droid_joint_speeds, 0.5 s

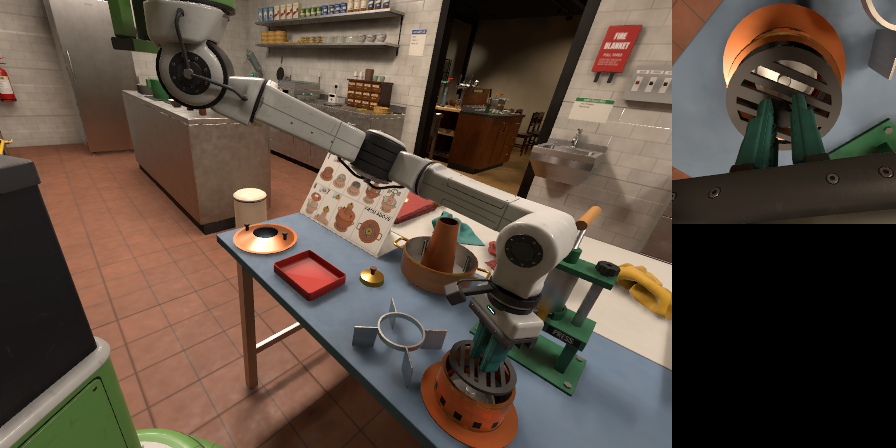R joints 67 69 82 60 -68 -86 -61, 216 -581 116, 0 0 -100, 91 42 0, 17. Torso joints 428. Base. Camera -206 -392 525, 88 19 -44, 24 -97 8

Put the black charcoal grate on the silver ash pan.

[0.03, -0.04, 0.00, -0.08, 0.03, 0.04, 0.04, 1.00, 0.000, 0.000, 0.000, 0.000]
